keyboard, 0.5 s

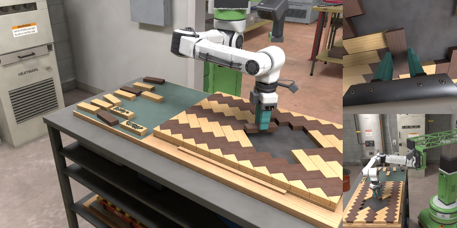R 298 531 970, 0 100 0, 10 0 -99, 34. Base. Camera 618, -1 45 89, 100 2 0

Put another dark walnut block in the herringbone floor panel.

> a2 f15 x9
